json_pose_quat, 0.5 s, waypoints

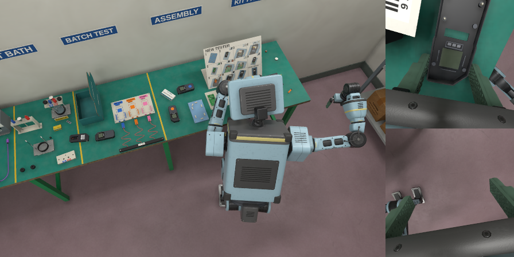R 419 -561 94, 0 0 -100, -1 -100 0, 110. L 483 -131 19, 6 -12 -99, -91 -43 -1, 57. Base. Camera -637 311 1733, 46 4 -89, 6 -100 -1
{"right": {"position": [0.419, -0.561, 0.094], "rotation": [0.002, -1.000, 0.004, -0.001], "gripper": 0.110}, "left": {"position": [0.483, -0.131, 0.019], "rotation": [0.035, 0.842, -0.535, 0.060], "gripper": 0.057}, "base": [0.000, 0.000, 0.000]}

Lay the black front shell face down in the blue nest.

{"right": {"position": [0.419, -0.562, 0.095], "rotation": [0.000, -1.000, 0.000, 0.000]}, "left": {"position": [0.468, -0.127, 0.044], "rotation": [0.032, 0.842, -0.535, 0.059], "gripper": 0.055}}
